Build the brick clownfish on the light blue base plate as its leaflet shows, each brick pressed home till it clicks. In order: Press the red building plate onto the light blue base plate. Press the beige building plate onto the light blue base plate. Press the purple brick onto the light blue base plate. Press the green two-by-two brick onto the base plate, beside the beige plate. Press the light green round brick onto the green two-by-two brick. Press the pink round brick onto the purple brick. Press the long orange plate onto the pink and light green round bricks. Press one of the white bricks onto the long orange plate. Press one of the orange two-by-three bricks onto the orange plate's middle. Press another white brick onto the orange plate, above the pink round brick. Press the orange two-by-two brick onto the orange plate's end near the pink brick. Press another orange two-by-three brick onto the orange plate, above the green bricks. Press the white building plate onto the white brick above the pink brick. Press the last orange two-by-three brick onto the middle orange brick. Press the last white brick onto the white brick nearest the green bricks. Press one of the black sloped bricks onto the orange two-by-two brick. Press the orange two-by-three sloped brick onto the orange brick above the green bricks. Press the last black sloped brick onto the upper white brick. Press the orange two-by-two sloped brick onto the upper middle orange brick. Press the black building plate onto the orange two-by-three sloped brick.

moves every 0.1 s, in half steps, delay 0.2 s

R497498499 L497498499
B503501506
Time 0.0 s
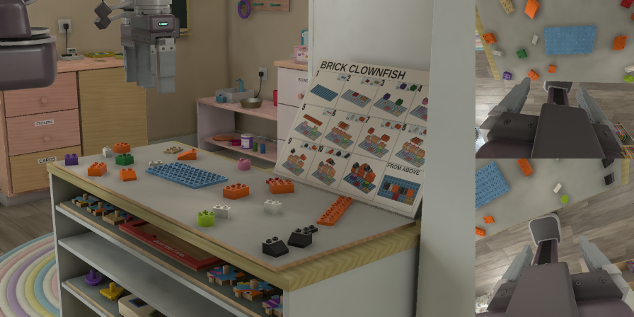C514 R463545578500600500548500412094e436425561 L445555653500600500548500412094e414436643

B509503521
B516505538
B520507549
B520507549
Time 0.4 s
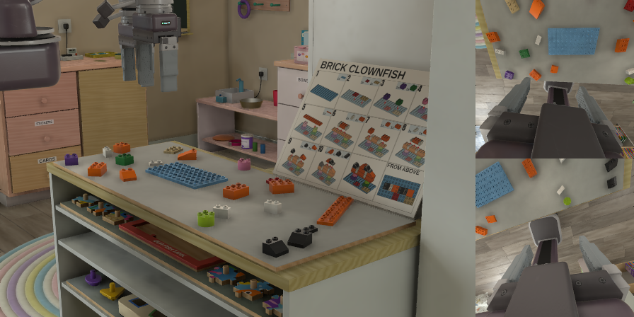C514 R465544585500600500553500415094e440425567 L442554659500600500553500415094e413436648

B516505538
B508502519
hold
hold
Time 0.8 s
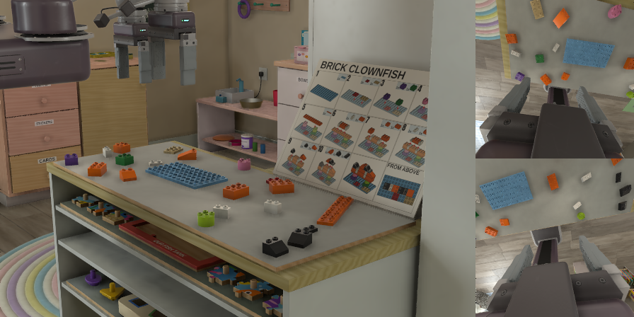C514 R469545602500600499562500422094e445425580 L439555674500600499562500422094e409436657

hold
hold
hold
hold
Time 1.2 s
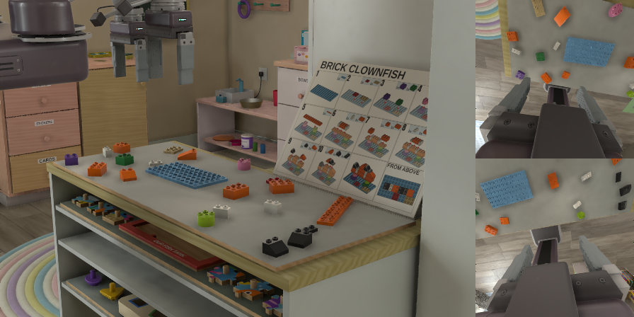C514 R468544600500600500562500422094e445425579 L438554671500600500562500422094e409436657

hold
hold
hold
hold
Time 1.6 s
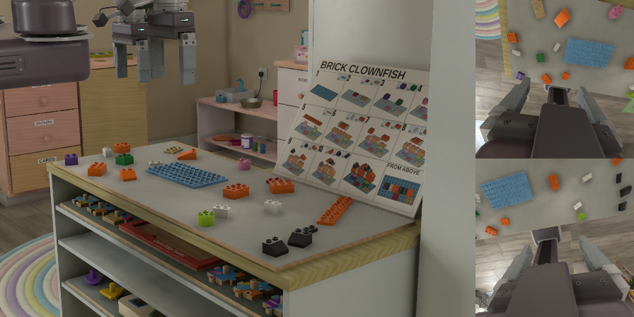C514 R469544600500600500562500422094e445425579 L438555672500600500562500422094e409436657

R500506500e501508502 L500506500e500508500
R500522500e500522500 L500522500e500524500
R497538499e500538500 L497538499e500538500
R497546499e501546502 L497546499e503546501
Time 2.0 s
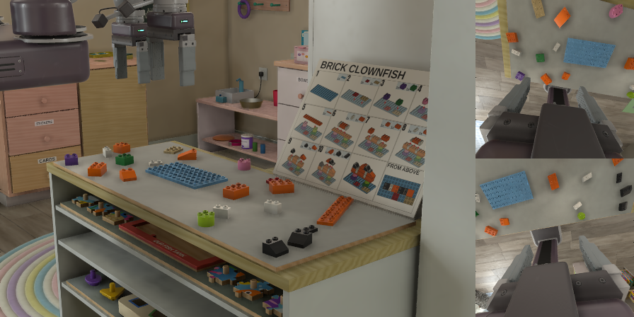C514 R469547600500600500562500422094e446427580 L438557672500600500562500422094e410438657

R497546499e504546503 L497546499e503546501
R499540498e500542500 L499540498e500542500
R499528498e495534494 L499528498e495534498
R497512499e496518495 L497512499
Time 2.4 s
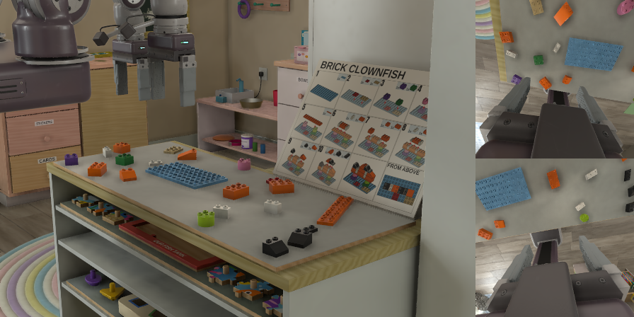C514 R469557600500600500562500422094e446437580 L438567672500600500562500422094e410448657

hold
hold
hold
R500500500
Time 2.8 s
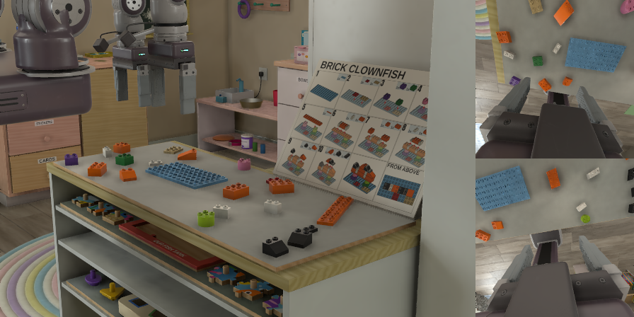C514 R468559600500600500562500422094e445439579 L438569672500600500562500422094e409450657

R502500499
R509498500501502497500
R523498502505502496500
R548498508507504492500
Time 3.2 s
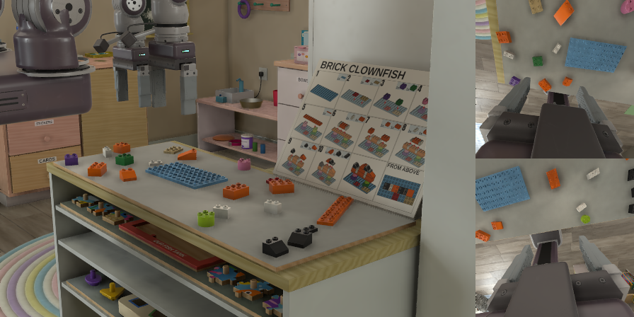C514 R470559601500600500562500421094e446439579 L438569672500600500562500422094e409450657

R574500511509508487500
R599500516513510480500
R616498519515512477500
R624496518515512477500
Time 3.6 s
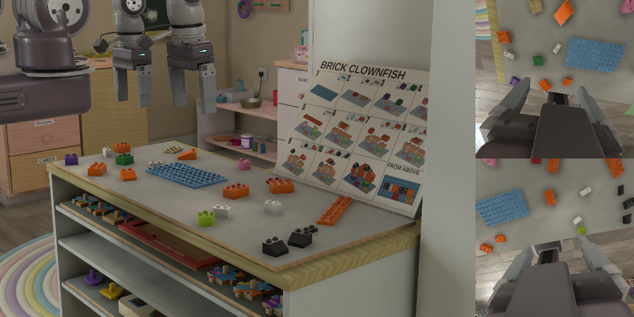C514 R485559603509599507558500418094e451441579 L438569672500600500562500422094e409450657

R626496517515512475500
R626496517514512473500
R629496518514514473500
R629494518514514473500
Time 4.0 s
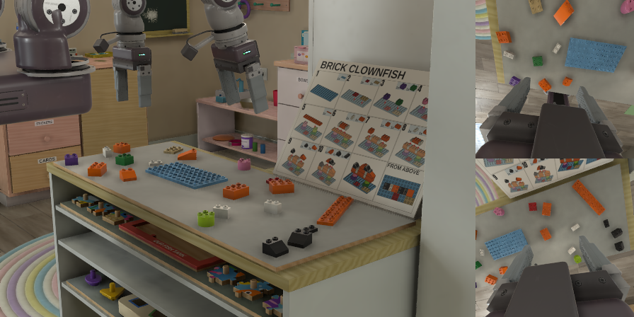C514 R512559607527595516550500413094e462447580 L438569672500600500562500422094e409450657

R623494516514512473500
R606494513510510475500
R588496511508510480500
R559496507506506486500
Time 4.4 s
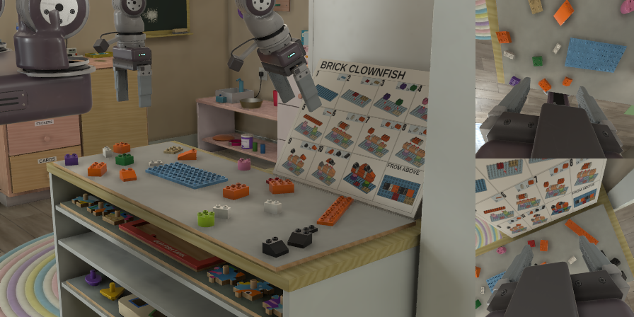C514 R538558611544587521542500409094e471455581 L438569672500600500562500422094e409450657

R536498505504504489500
R514498502
hold
hold
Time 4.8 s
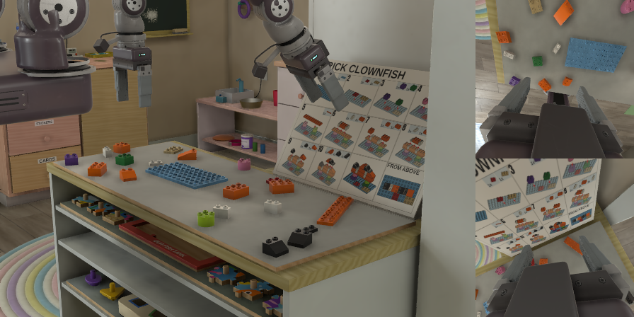C514 R548558612551583522539500408094e476458582 L438569672500600500562500422094e409450657

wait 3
Re495506498
Re492506497
R497496499e492506497 Le502500504
Re493506499
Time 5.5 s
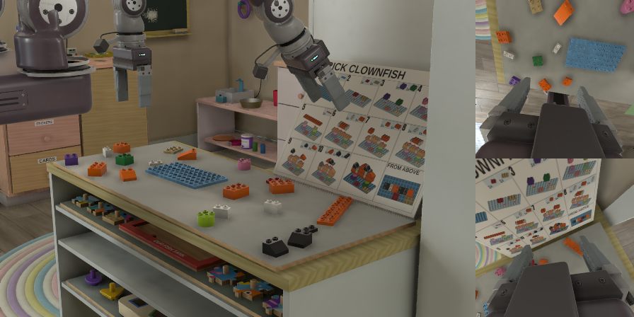C514 R548558612551583522539500408094e476458582 L438569672500600500562500422094e409450657

R497496499
hold
R493500503499500503460 L501500506500498500460
R489502510498500505460 L507500519500494500460
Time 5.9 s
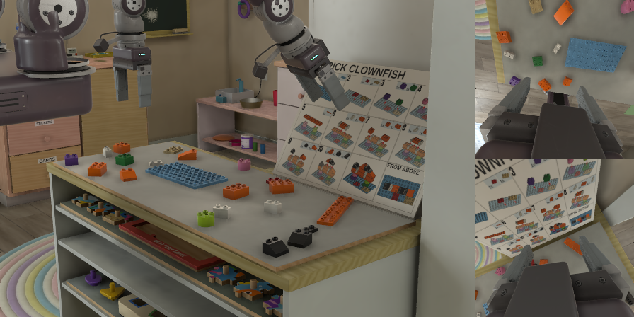C514 R548558612551583522539500408094e475458581 L438569672500600500562500422094e409450657

R477514522494498512469 L516502543500486500466
R464530535491498518500 L530508575500478500500
R450548549486498527500 L540524601500472500500
R437566562483498535500 L548546617502466499500
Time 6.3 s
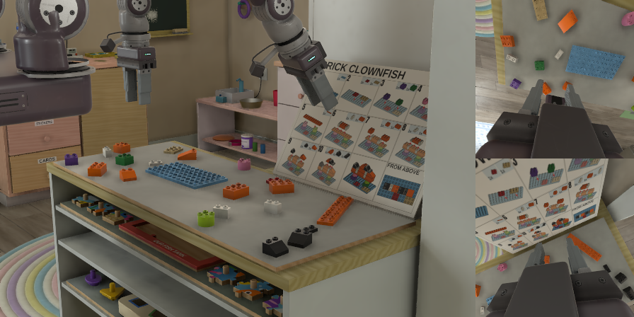C514 R543561616543588519540500408045e475460585 L442570681499600499570500428045e411453663

R430576567483498539500 L550568620502464499500
R429580568483498539500 L544582610502468499500
R434578561486498536500 L535586585504474498500
R444578549488498530500 L522582558504482498500
